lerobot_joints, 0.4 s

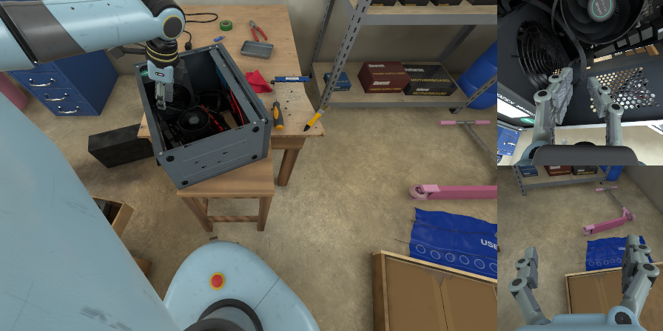R joints -3 13 95 36 -29 138, 526 -268 615, 83 21 -52, 36 -91 21, 104. L joints -7 41 93 27 -93 -40, 279 533 570, -21 25 -94, -69 -72 -4, 22. Torso joints 323. Camera 127 47 980, 36 36 -86, 70 -71 0
{"right_j1.pos": -3.4, "right_j2.pos": 12.6, "right_j3.pos": 94.9, "right_j4.pos": 36.4, "right_j5.pos": -29.3, "right_j6.pos": 138.0, "right_grip.pos": 100, "left_j1.pos": -6.7, "left_j2.pos": 41.2, "left_j3.pos": 93.3, "left_j4.pos": 26.5, "left_j5.pos": -93.0, "left_j6.pos": -40.4, "left_grip.pos": 21, "t1.pos": 322.7}

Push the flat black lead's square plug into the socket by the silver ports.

{"right_j1.pos": -3.4, "right_j2.pos": 12.6, "right_j3.pos": 94.9, "right_j4.pos": 36.3, "right_j5.pos": -29.3, "right_j6.pos": 138.1, "right_grip.pos": 100, "left_j1.pos": -11.6, "left_j2.pos": 43.3, "left_j3.pos": 94.6, "left_j4.pos": 28.7, "left_j5.pos": -84.2, "left_j6.pos": -54.9, "left_grip.pos": 21, "t1.pos": 322.7}
